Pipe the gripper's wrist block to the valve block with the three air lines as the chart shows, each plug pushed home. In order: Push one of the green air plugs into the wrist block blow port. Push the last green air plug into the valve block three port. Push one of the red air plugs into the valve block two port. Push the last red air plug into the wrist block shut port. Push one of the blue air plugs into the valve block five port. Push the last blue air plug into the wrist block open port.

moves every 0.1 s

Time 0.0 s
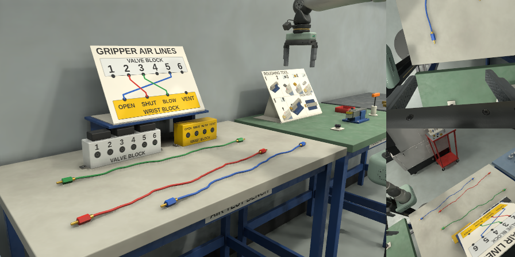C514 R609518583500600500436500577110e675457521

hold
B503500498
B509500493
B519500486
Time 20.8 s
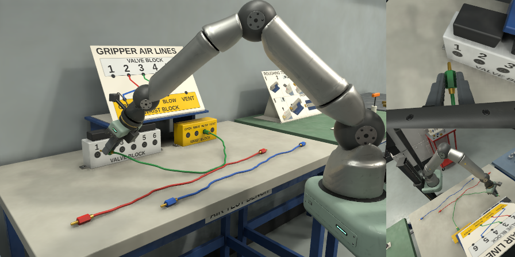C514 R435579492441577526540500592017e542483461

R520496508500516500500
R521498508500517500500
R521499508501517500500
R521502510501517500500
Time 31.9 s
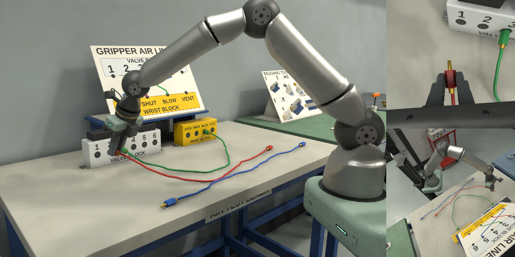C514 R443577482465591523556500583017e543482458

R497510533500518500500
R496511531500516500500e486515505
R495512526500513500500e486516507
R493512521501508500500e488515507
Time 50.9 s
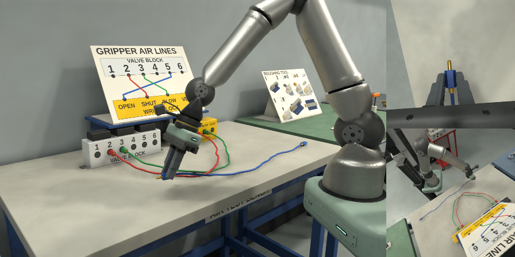C514 R485581444463591479450500587017e571466472

R496491521500512500500
R494489529500516500500
R493491534500518500500
R492492536500518500500
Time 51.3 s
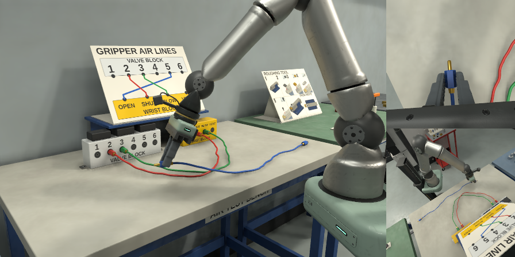C514 R482576458459591489475500597017e574464469

R492493536501519500500
R492496536501519500500
R492497536500519500500
R492498537500519500500
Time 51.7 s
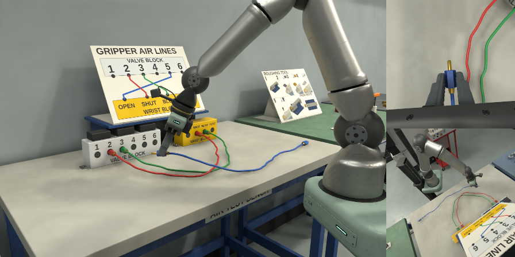C514 R479574472458591500500500600017e574464467

R493500537500519500500
R492501537501519500500
R492502537501519500500
R492503535500518500500
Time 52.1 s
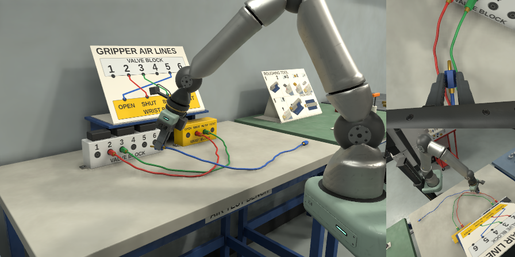C514 R475575490460591514533500595017e569466466

R492504536500518500500
R491505536500519500500
R490507535500519500500
R490509534501519500500
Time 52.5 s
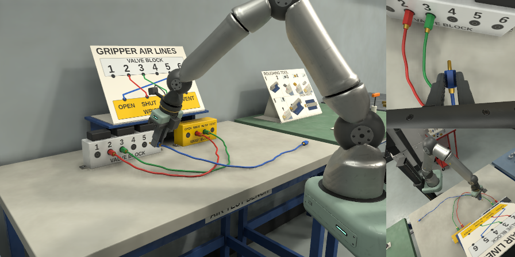C514 R471578506466591524559501581017e560470466

R490510533501518500500
R490511530500516500500
R490512527500514500500e480516508
R491512520500508500500e484514509
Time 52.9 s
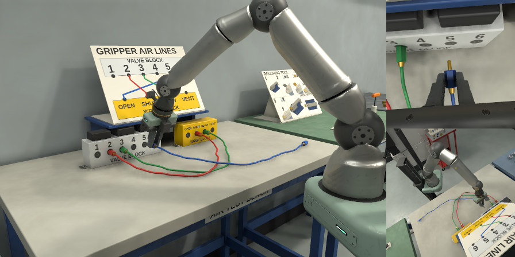C514 R466583519473591531576500566017e550477468

R492511514
R495506508
hold
hold
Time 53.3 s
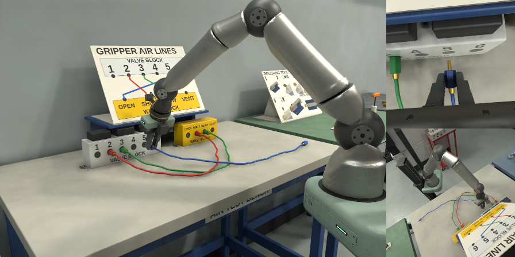C514 R464585522473591531576500565017e547480470

hold
R497501503
R494501507
R494501508
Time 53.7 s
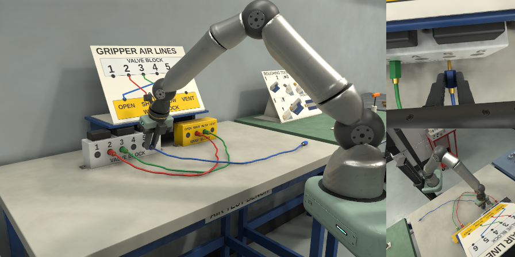C514 R463585523473591531576500565017e546482471

R495499506
R496499505
R495500506
R494501506
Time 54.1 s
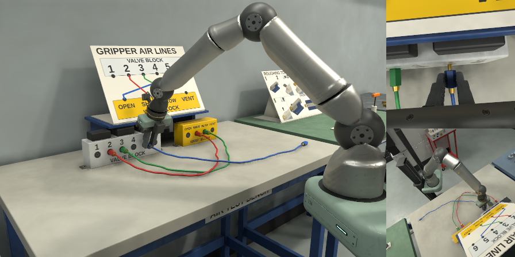C514 R461585526473591531576500565017e545483472

R494501507
R494500507
R493501508
R493501507501500501500
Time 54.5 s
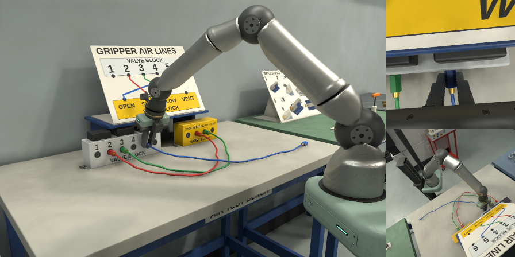C514 R460585528474591531576500565017e544485474

hold
hold
R498500502
R500500500
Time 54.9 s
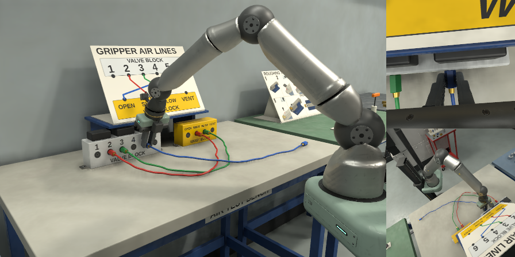C514 R460585528473591531576500565017e544485474

R501500499
hold
hold
R501500499500500500519
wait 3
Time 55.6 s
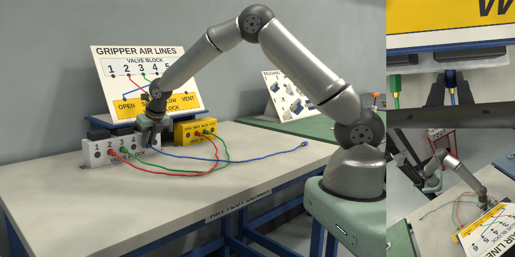C514 R460585528472591532576500565017e544484473

hold
hold
R502495498
R506485493
